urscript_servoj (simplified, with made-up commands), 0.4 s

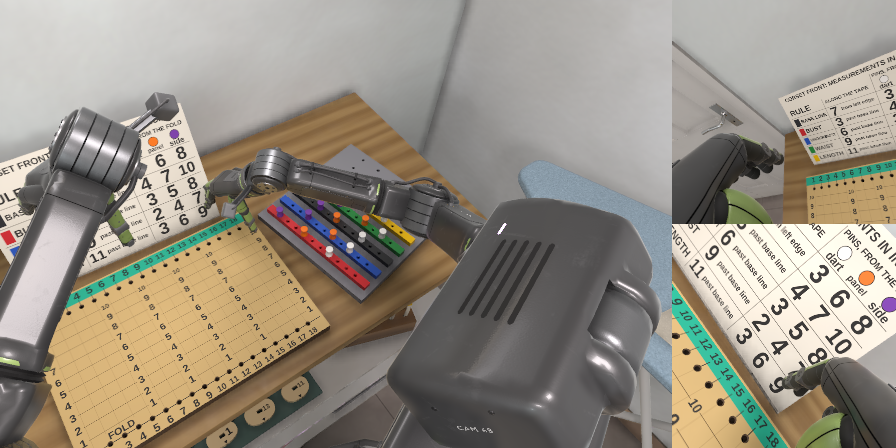R joints 39 37 -37 83 33 -65 27, 599 -285 90, 0 0 -100, 100 -1 0, 96, tips 15 -12 123, 23 104 125, 6 106 126, -10 40 66, -21 40 59. L joints 106 14 -79 82 -111 93 -115, 555 3 430, 0 0 -100, -100 0 0, 96, tips 15 12 123, 21 -106 124, 4 -106 125, -13 -107 122, -28 -104 102. Torso joints 468. Base. Camera 107 201 988, 26 -53 -81, -85 -52 7
right: servoj([0.6889, 0.6492, -0.6458, 1.4480, 0.5810, -1.1318, 0.4747])
right: rq_move(0)
right: set_thumb([0.015, -0.012, 0.123])
right: set_index([0.023, 0.104, 0.125])
right: set_middle([0.006, 0.106, 0.126])
right: set_ring([-0.010, 0.040, 0.066])
right: set_little([-0.021, 0.040, 0.059])
left: servoj([1.8527, 0.2438, -1.3737, 1.4248, -1.9366, 1.6185, -2.0051])
left: rq_move(0)
left: set_thumb([0.015, 0.012, 0.123])
left: set_index([0.021, -0.106, 0.124])
left: set_middle([0.004, -0.106, 0.125])
left: set_ring([-0.013, -0.107, 0.122])
left: set_little([-0.028, -0.104, 0.102])
set_torso([0.468])
set_base([0.000, 0.000, 0.0000])

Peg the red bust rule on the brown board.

right: servoj([0.6409, 0.7610, -0.6336, 1.5082, 0.7946, -1.0527, 0.2258])
right: rq_move(65)
right: set_thumb([0.015, 0.005, 0.124])
right: set_index([0.023, 0.092, 0.125])
right: set_middle([0.006, 0.088, 0.125])
right: set_ring([-0.010, 0.040, 0.065])
set_base([0.000, 0.000, 0.0001])
